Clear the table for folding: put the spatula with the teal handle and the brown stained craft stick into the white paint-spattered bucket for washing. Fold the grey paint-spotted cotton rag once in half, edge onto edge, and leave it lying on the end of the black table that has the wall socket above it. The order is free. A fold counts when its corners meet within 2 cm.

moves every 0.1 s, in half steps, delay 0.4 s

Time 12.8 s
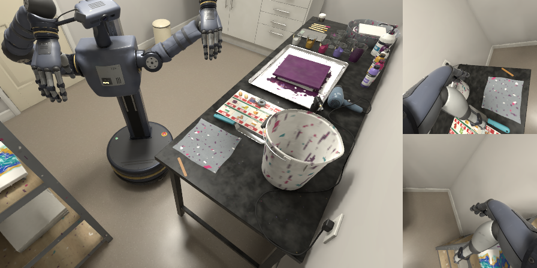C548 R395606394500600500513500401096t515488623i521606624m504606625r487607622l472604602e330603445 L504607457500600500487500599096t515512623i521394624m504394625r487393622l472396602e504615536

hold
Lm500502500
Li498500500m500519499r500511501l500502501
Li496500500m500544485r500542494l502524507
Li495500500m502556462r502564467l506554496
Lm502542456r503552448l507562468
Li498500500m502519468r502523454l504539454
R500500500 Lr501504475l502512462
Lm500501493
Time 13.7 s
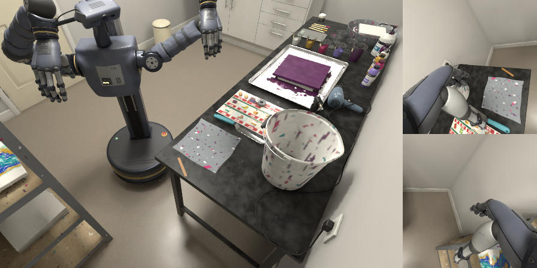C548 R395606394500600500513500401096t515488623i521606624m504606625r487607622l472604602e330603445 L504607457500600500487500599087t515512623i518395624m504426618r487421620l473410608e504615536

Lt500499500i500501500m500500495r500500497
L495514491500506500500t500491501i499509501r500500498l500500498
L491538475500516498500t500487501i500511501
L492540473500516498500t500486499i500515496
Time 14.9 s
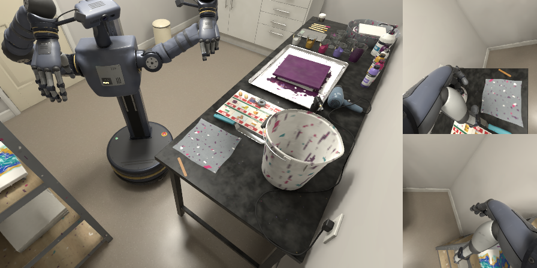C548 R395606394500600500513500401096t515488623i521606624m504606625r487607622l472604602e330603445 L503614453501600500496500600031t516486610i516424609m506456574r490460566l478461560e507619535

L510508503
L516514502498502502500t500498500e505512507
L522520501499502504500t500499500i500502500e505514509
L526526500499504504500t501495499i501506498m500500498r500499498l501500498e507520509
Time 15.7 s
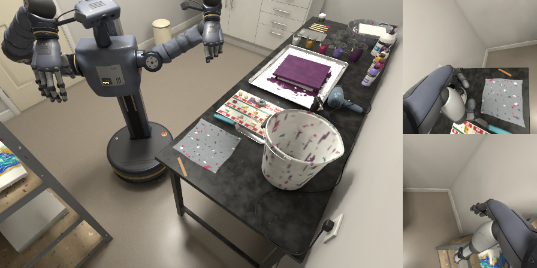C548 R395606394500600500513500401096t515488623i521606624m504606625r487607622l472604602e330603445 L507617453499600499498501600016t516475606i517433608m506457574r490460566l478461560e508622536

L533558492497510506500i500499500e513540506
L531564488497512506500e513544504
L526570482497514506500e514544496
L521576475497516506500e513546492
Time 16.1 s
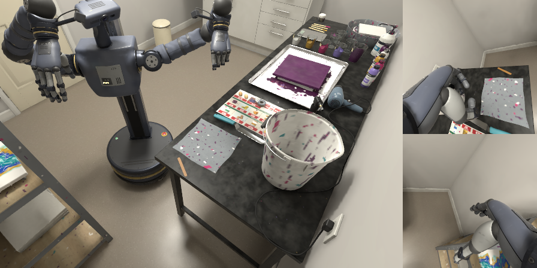C548 R395606394500600500513500401096t515488623i521606624m504606625r487607622l472604602e330603445 L513625453496600497502503600014t517474606i517433607m506457574r490460566l479461560e510628538

L514580470495518507500e513548488
L505580465495518505500e512546482
L497582460495520505500e511546478
L486582455492524503500e511542474
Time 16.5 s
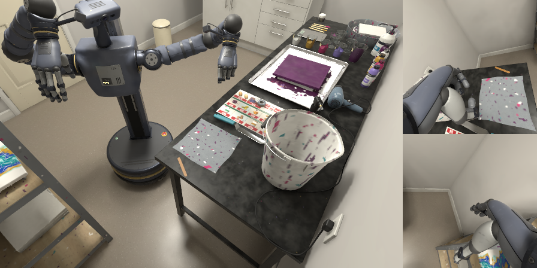C548 R395606394500600500513500401096t515488623i521606624m504606625r487607622l472604602e330603445 L520641449489599495512506599014t518474606i517432608m506457575r490460566l479461560e513637538

L477580449492526501500e510540468
L470578445494526501500e507538461
L464576442494526499500e504536457
Re500500500 L456572441492528497500e502528457
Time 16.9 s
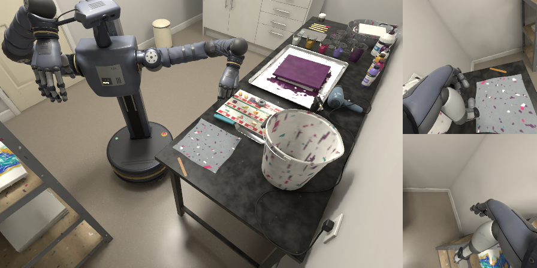C548 R395606394500600500513500401096t515488623i521606624m504606625r487607622l472604602e330603445 L521657442485599494525510596014t518474606i517432608m506457575r490460566l479461560e516648534

L450566442491528495500e504522455
L444558441491530493500e501516449
L440558445493530491500e499510450
L445550449492528489500e498504454
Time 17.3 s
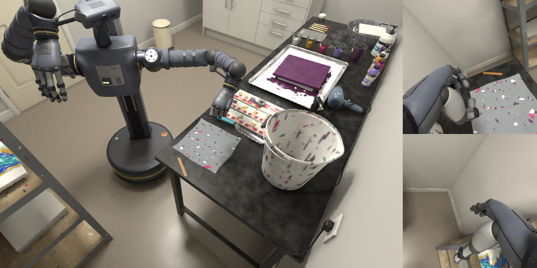C548 R395606394500600500513500401096t515488623i521606624m504606625r487607622l472604602e330603445 L515674430483598492543515589014t518474606i517432608m506457575r490460566l479461560e517656526

L445544453492526487500e496500454
L450538458492526487500e496494456
L453536464492524487500e495490460
Re500500502 L457530467492522487500e493486461
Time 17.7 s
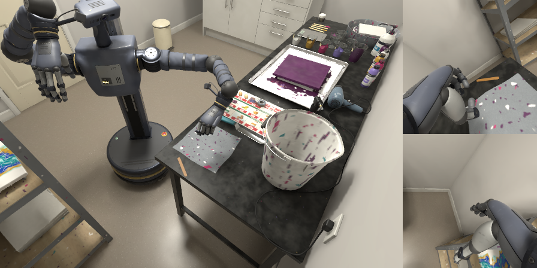C548 R395606394500600500513500401096t515488623i521606624m504606625r487607622l472604602e330602445 L502689416486598489565517574014t518474606i517432608m506457575r490460566l479461560e517660515

Re498500502 L462526471494522487500e491484463
L468522474494520485500e492484467
Re500500500 L475518477494518485500e492482473
L478516483494516487500e493484477
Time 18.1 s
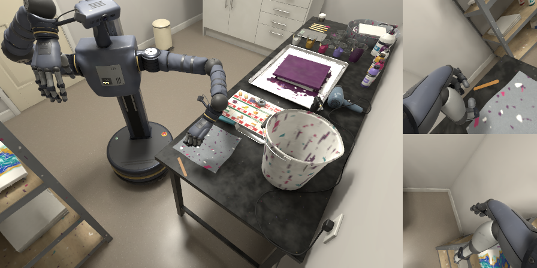C548 R395606394500600500513500401096t515488623i521606624m504606625r487607622l472604602e330603445 L492697407494599486579514560014t518474606i517432608m506457575r490460566l479461560e516659505

Re500500500 L484512486494512489500e493484481
L488510489497510490500e494484485
L491508491497510490500e494488487
L493506493497508492500e494486487
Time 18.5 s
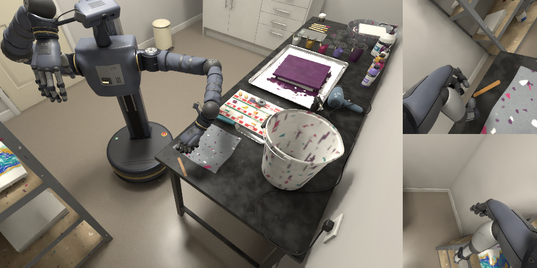C548 R395606394500600500513500401096t515488623i521606624m504606625r487607622l472604602e330602445 L485702401502598482588507547014t518474606i517432608m506457575r490460566l479461560e514655498

L495504495497506496500
L497500496
L500500500500500498500
hold
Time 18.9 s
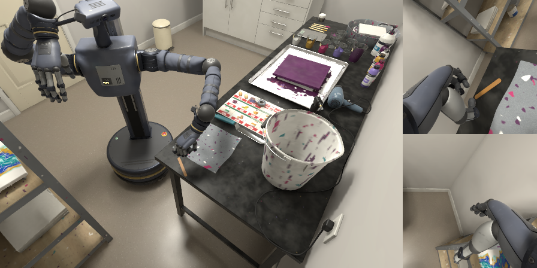C548 R395606394500600500513500401096t515488623i521606624m504606625r487607622l472604602e330603445 L483704399507597479591502540014t518474606i517432608m506457575r490460566l479461560e513652494

hold
L493510505492500497500
L487522508483500494500
L483532512477500491500
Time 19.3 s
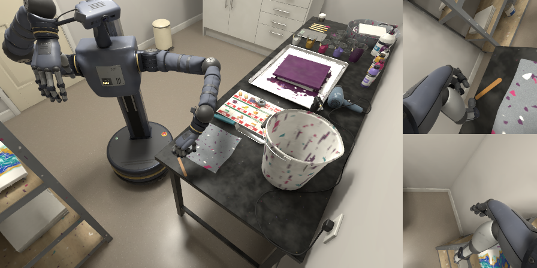C548 R395606394500600500513500401096t515488623i521606624m504606625r487607622l472604602e331603446 L483704398509597477593500538014t518474606i517432608m506457575r490460566l479461560e512651493

L482536515472500488500
L478538515470500488500
L478538515470500488500
L480538515470500488500
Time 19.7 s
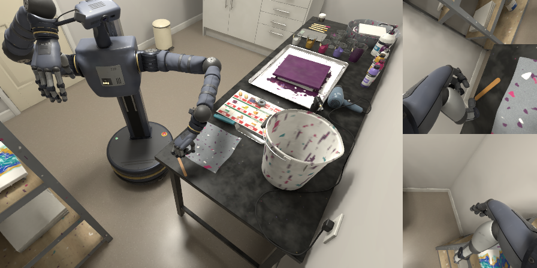C548 R395606394500600500513500401096t515488623i521606624m504606625r487607622l472604602e331603446 L481707399512594470592500538014t518474606i517432608m506457575r490460566l479461560e513652496

L482538513474500489500
L485534508483500494500
L491534505492500497500e500502498
L496530503496500499500e499500494
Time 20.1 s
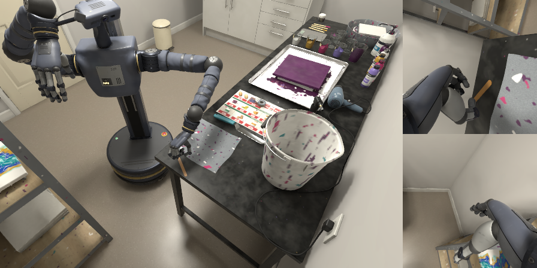C548 R395606394500600500513500401096t515488623i521606624m504606625r487607622l472604602e331603446 L477715401521584450592500538014t518474606i517432608m506457575r490460566l479461560e516655504

L500528500
L500518500
Lt500500501
hold
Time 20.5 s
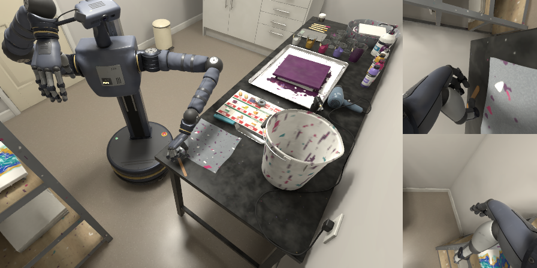C548 R395606394500600500513500401096t515488623i521606624m504606625r487607622l472604602e330603445 L475722403525577441592500538014t518474606i517432608m506457575r490460566l479461560e516657507

hold
L502506502t501496501i500504501
L502504502
Lt501496500
L502506500t501497500i501505500
Li501505500
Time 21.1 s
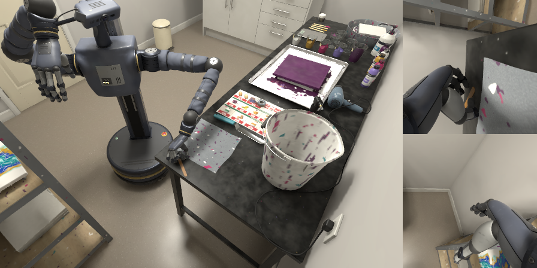C548 R395606394500600500513500401096t515488623i521606624m504606625r487607622l472604602e330603445 L475724403525576440592500538014t516473606i517433607m506457575r490460566l479461560e516657506

hold
Lt500498500i500505500
Lt500498500i500505500
L502506502t500497500
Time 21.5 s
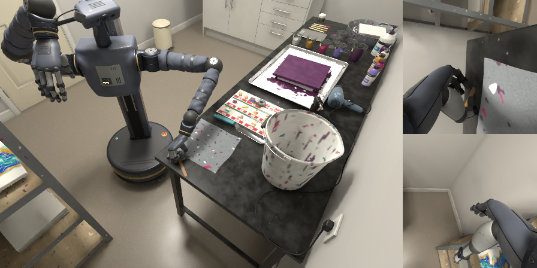C548 R395606394500600500513500401096t515488623i521606624m504606625r487607622l472604602e330603445 L474724403524576440592501538008t517469606i518436608m506457574r490460566l479461560e516657506

L502504502t500497500i500504500
L502498502t500497500i500504500
L502486502t501501500i500501500
L502468500t501499498i501503498m500500498r500500498l500500498
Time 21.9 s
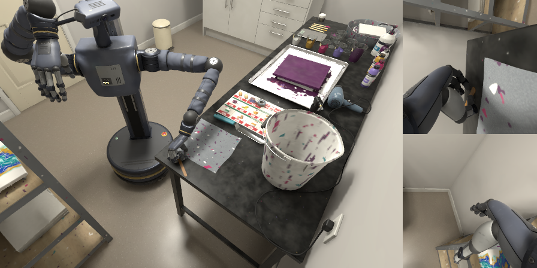C548 R395606394500600500513500401096t515488623i521606624m504606625r487607622l472604602e330603445 L474724402524576440592501538003t517467606i518441607m506457574r490460566l479461560e516657506

L500450500i501502498m500500497r500500497
L500440500t500497499i500502499m500500497l501500497
L500442500m500500497r500500497
L500462500m500500497l501499498
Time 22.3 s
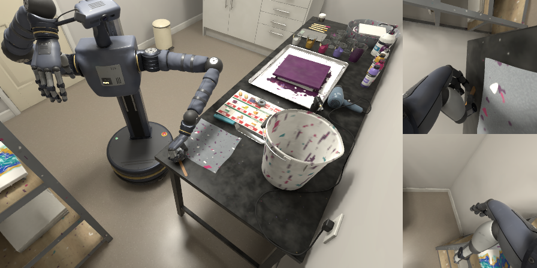C548 R395606394500600500513500401096t515488623i521606624m504606625r487607622l472604602e330603445 L475723403525577441592500538001t517466607i518443608m506457574r490460566l479461560e516657507

Lr500499498l500499498
hold
hold
R500494500 L500496500e497492496
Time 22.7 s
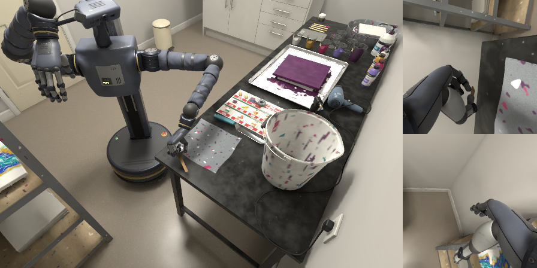C548 R395606394500600500513500401096t515488623i521606624m504606625r487607622l472604602e330603445 L475712403525577441592500538001t518466606i518443608m506457571r490460563l479461557e516656509

R498482500e500484500 L500484500e500478498
R500470502e500470498 L500468500e500466498
R500464502e498464498 L498464500e500464500
R500472502e498472498 L498472500e500472500
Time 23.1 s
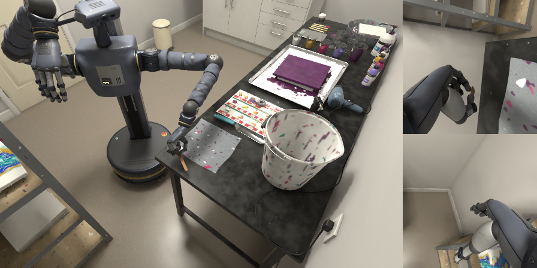C548 R395606394500600500513500401096t515488623i521606624m504606625r487607622l472604602e330603445 L475710403525577441592500538001t518466607i518443608m506457569r490459561l479460555e517655510

hold
hold
hold
hold
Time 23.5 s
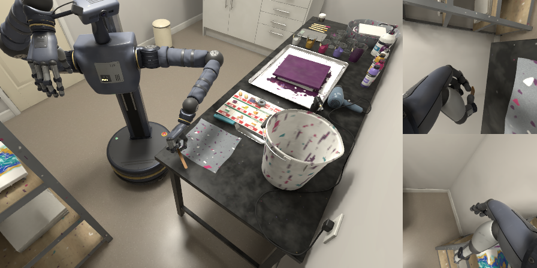C548 R395600394500600500513500401096t515488623i521606624m504606625r487607622l472604602e330597445 L475704403525576441592500538001t518466607i518443608m506457569r490459561l479460555e516649510

hold
L520476497499490504500
L543454492495482509500
L559436490493474511500
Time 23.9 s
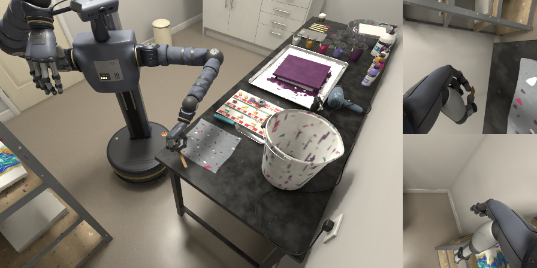C548 R395599394500600500513500401096t515488623i521606624m504606625r487607622l472604602e330596445 L475703403525577441592500538001t518466607i518443608m506457569r490459561l479460555e516648509

L567426489493470511500
L571422490494468513500
L571424488494468513500
L573424488492468513500
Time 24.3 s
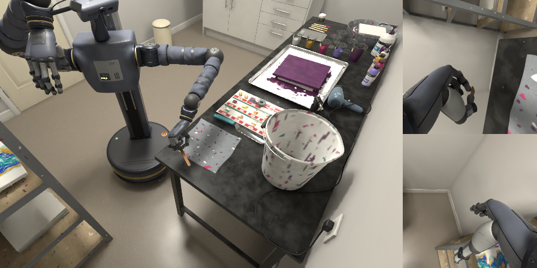C548 R395599394500600500513500401096t515488623i521606624m504606625r487607622l472604602e330596445 L479698402526576441590503544001t518466607i518443608m506457569r490459561l479460555e517648512

L573424488492468513500
L573426488492468513500
L575426488492468513500
L575430488494468515500
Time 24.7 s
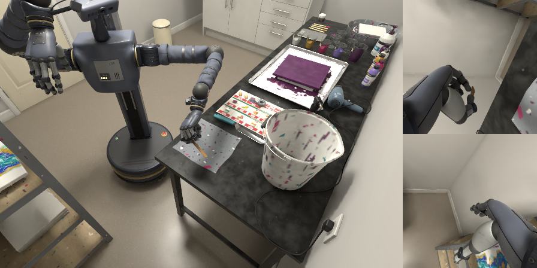C548 R395599394500600500513500401096t515488623i521606624m504606625r487607622l472604602e330596445 L495682400532577444576514563001t518466607i518443608m506457569r490459561l479460555e517647517

L573432490494468515500
L573436490492468513500
L573440490492468513500e496480486
L573446490494468515500
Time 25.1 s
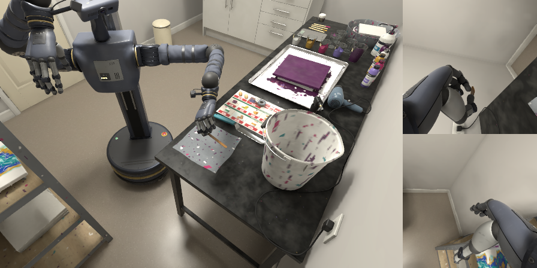C548 R395599394500600500513500401096t515488623i521606624m504606625r487607622l472604602e330596445 L511666397537577448557526578001t518466607i518443608m506457569r490459561l479460555e517646518

L573452490494468515500
L574466492494470517500
L574472492494470517500
R500500500 L572482492494470519500t499498499i501504498m500500499r500499499
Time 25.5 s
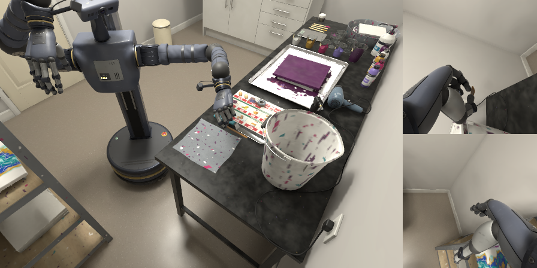C548 R395599394500600500513500401096t515488623i521606624m504606625r487607622l472604602e330596445 L527652395540579453533535588001t518466607i518443608m506457569r490459561l479460555e517643515

L570490495494470519500t499497499m500499498l500500499
L570496495494470519500i501505498r500499498
L568502495494470519500i501504498m500499498l500499498
L566510495494472519500t501496498
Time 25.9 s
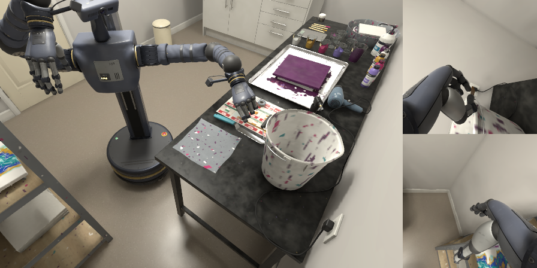C548 R395599394500600500513500401096t515488623i521606624m504606625r487607622l472604602e330596445 L544644394539582459507542591001t518466607i518443608m506457569r490459561l479460555e516639509

L562514498494472519500t501495497r499500498e490486471
L560518498494470519500t501496498i500503498r499500499
L559520500494470519500t500497498
L553530501495472521500m500501501r500500501l501501501
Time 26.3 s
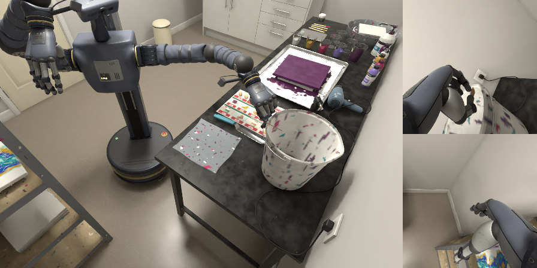C548 R395599394500600500513500401096t515488623i521606624m504606625r487607622l472604602e330596445 L559643393535587464480544588002t516466607i519444608m506456567r490458560l478460554e514637503

L548534500495472521500
L545540502494470519500r500500502
L541542503494470519500
L537546505494470519500
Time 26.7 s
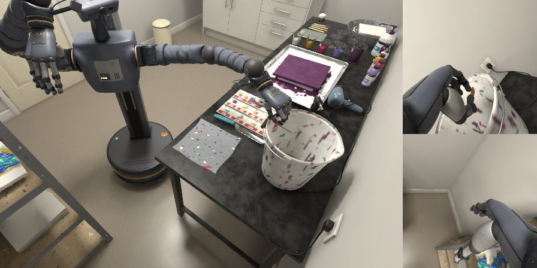C548 R395599394500600500513500401096t515488623i521606624m504606625r487607622l472604602e330596445 L571646392529590467459543580002t517466607i519443608m506455566r490458558l478459553e512635495

L531550506494470517500
L525554509494472517500
L519552509494474517500
L515546508496476515500
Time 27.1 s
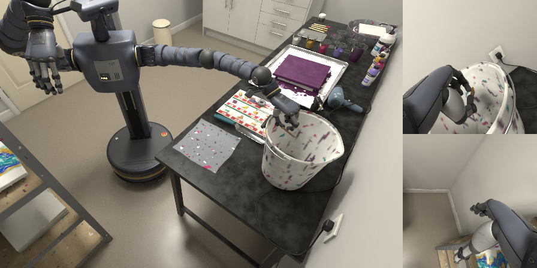C548 R395599394500600500513500401096t515488623i521606624m504606625r487607622l472604602e330596445 L582656393521593469433537565001t517466607i519444608m506456567r490458560l479460554e508636486

L511536507497482510500
L504520503499490506500
L500504502
hold
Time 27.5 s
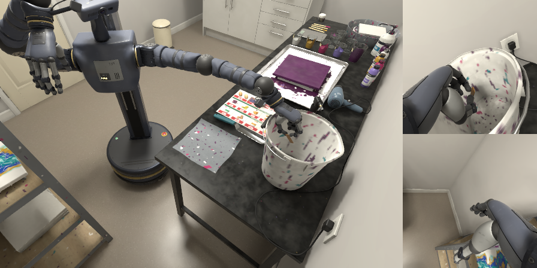C548 R395599394500600500513500401096t515488623i521606624m504606625r487607622l472604602e330596445 L587666394515594468419530550001t517466607i519444608m506456567r490458560l479460554e505640479

hold
hold
hold
Lt501498500i500501501m500500502l500500501
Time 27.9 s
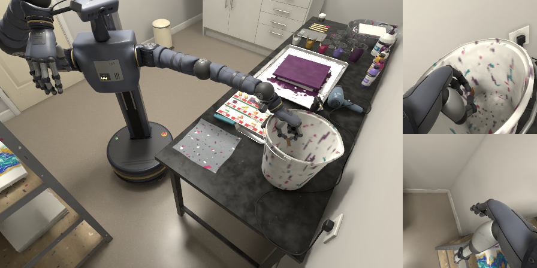C548 R395599394500600500513500401096t515488623i521606624m504606625r487607622l472604602e330596445 L589672395512594468412525540001t517466607i519444608m506456567r490458560l479460554e503642475

Lt501505508i498491511m500503510r500502504
Lt498521517i498473518m498489539r500503525l502505512
L500500500t499539516i502457514m497461553r497476555l501496539
Lt497538509i503464506m497443546r497447557l496465552
Lt501522502i504480500m499453521r498438535l490434535
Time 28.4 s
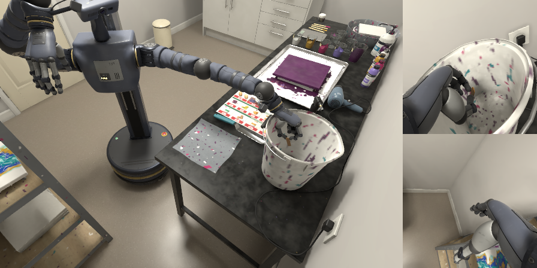C548 R395599394500600500513500401096t515488623i521606624m504606625r487607622l472604602e330596445 L589672395512594468412525540001t517466607i518443608m506456567r490458560l479460554e503642475

Lt499511498l493440510
Lt500505499i502496499m501485499r501483499
Li501496499r500489498l500489495
Ll500496498
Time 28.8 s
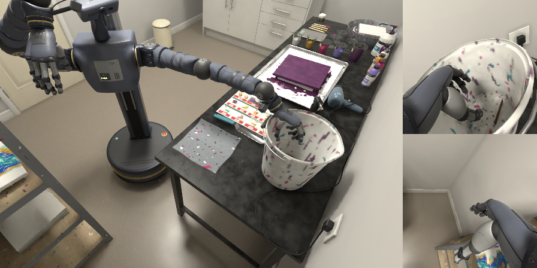C548 R395599394500600500513500401096t515488623i521606624m504606625r487607622l472604602e330596445 L589672396512594468412525540055t516493624i518409626m504437615r489454602l479464581e503642475

Lr500495499
L500490502500502498500t500495501i500505501m500506500r500506500l500505503
L503462504499510492500t500486501i500514501m500512500r500512500l501509505
L505434509500518486500t500484501i500515501m500512500r500512500
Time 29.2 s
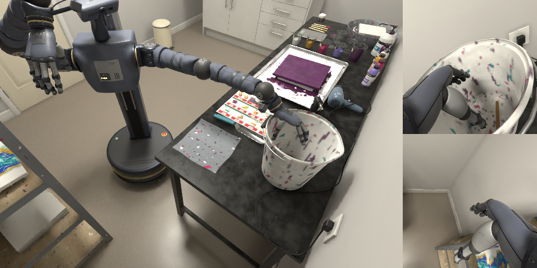C548 R395599394500600500513500401096t515488623i521606624m504606625r487607622l472604602e330596445 L589672396512594468412525540096t515512623i521396625m504395626r488398623l472398603e503642475

L504414514502526482500t500487500i500512500m500512500r500511500l500510504
L500410518504530481500t499488500i500511500m500512500r500512500l500512502
L495416525504530481500t499494500i500510500m500512500r500512500l500505501
L490430532506532483500t500494500i500505500m500505500r500505500l500503500
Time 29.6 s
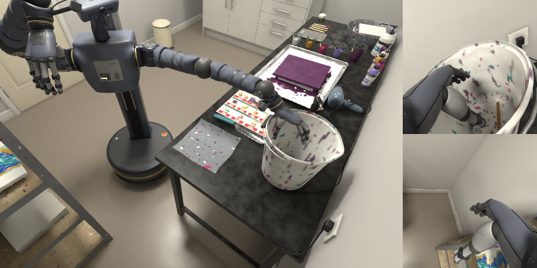C548 R395599394500600500513500401096t515488623i521606624m504606625r487607622l472604602e330596445 L589669396514594468414527542092t515506624i521401625m504399625r488400622l472401605e504640477

L485446540506532487500t500496500i500503500m500505500r500504500l500502500e524484561
L478464547507534489500t501493500i500503500m500501500l500503500
L471484556509534491500t500501500i500501500r500501500l500500499
L466496561509534491500t500501500m500501500r500501500l500500499
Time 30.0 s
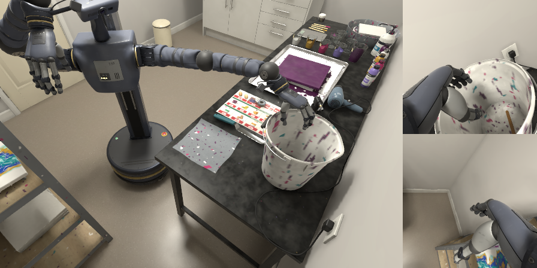C548 R395599394500600500513500401096t515488623i521606624m504606625r487607622l472604602e330596445 L589650399520592466429537560060t515490624i521417626m504415625r488415622l473416610e506634483

L462508564511534492500t500501500
L459520568511534492500l500501500
L453530571509534493500
L452538575511534492500
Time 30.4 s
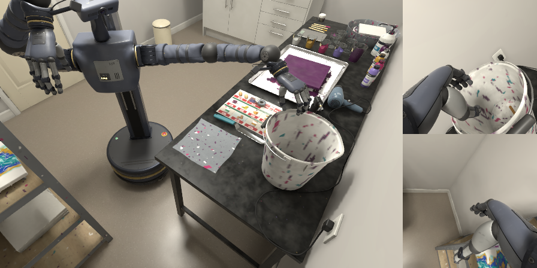C548 R395599394500600500513500401096t515488623i521606624m504606625r487607622l472604602e330596445 L585642410520592467450539577051t515485624i521420626m504418625r488418622l473417609e512634499

L452544575511534492500
L451550573511534494500
L453556573513534494500
L453562571513532494500
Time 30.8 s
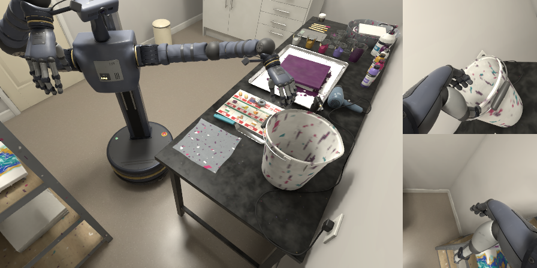C548 R395599394500600500513500401096t515488623i521606624m504606625r487607622l472604602e330596445 L576646424519593469474535590052t515487624i521420625m504419625r488419622l473417609e517642517

L453568569513532494500e487542556
L454572567515532494500
L456574564516532496500
L456576564516532496500
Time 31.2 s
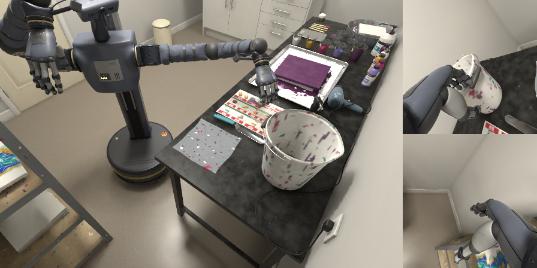C548 R395599394500600500513500401096t515488623i521606624m504606625r487607622l472604602e330596445 L565656440517595472499528596052t515487624i521420625m504419625r488419622l473417609e516651533

L456574564513532494500
L456576562513532494500
L458576562516532496500
L459572558514530496500e477524537
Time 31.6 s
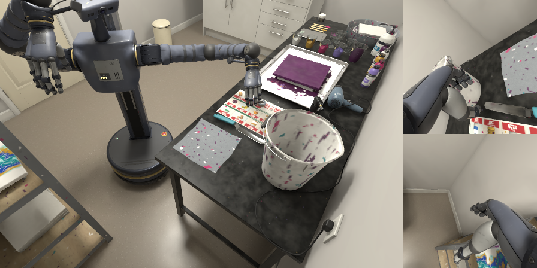C548 R395599394500600500513500401096t515488623i521606624m504606625r487607622l472604602e330596445 L555672455516596478524518596052t515487624i521420625m504419625r488419622l473417609e513659546

L466560547512524496500e480520531
L476542533508518497500e485512522
L488522518e493504511
L497506504502502500500e498502502
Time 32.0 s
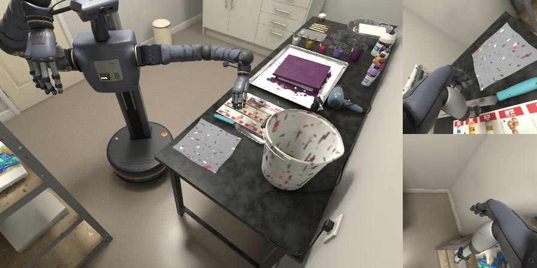C548 R395599394500600500513500401096t515488623i521606624m504606625r487607622l472604602e330596445 L547686467516597483544508589052t515487624i521420625m504419625r488419622l473417609e508665556

hold
hold
L495518491500500502500t500499500i500501500r500502500l500502500
L489540481502500502500t500493500i500504500m500502500
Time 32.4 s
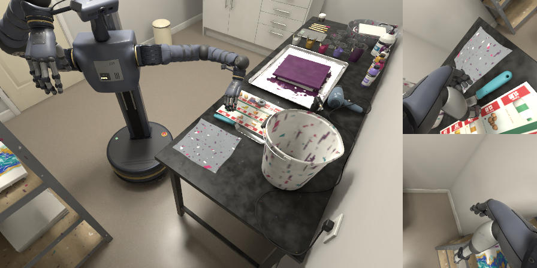C548 R395599394500600500513500401096t515488623i521606624m504606625r487607622l472604602e330596445 L541698477517598487559500581052t515487624i521420625m504419625r488419622l473417609e504668562

L486554474503500504500t500498500i500502500
L484560472503500504500t500492499i500504499m500503499
L487556482t500502500i500499500m500501500
L493548491i500499500
